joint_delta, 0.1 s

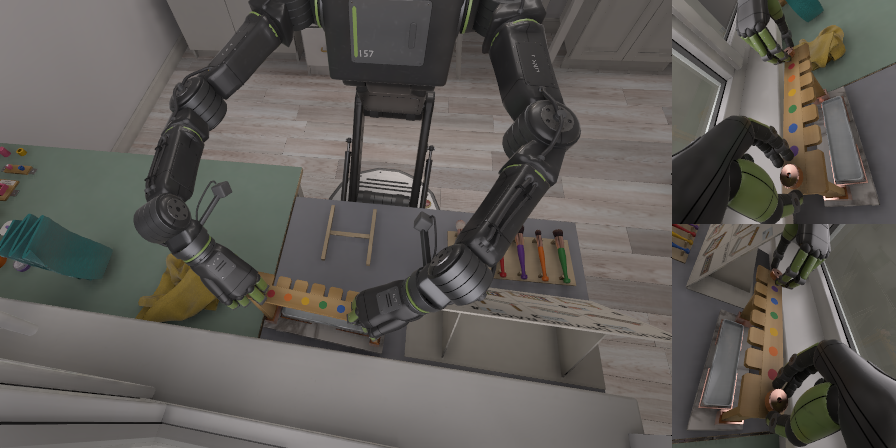R joints 75 30 -61 53 94 -73 -50, 636 -191 214, 1 -1 -100, 42 91 0, 23, tips 15 26 125, 23 65 126, 6 63 126, -10 40 66, -21 39 59. L joints 83 15 -79 44 105 -65 -48, 643 58 214, 0 0 -100, -33 94 0, 33, tips 15 -23 125, 24 -71 125, 7 -71 125, -10 -40 66, -21 -39 60. Torso joints 430. Base. Camera 819 71 871, -46 -17 -87, -20 98 -8

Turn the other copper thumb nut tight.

R492525482555478543593483t501513497i500492498m500496498r500500499l500500500 L512560438653395608800501t500500500i500500500m500500500r501500500l500501500 T502 B500500500
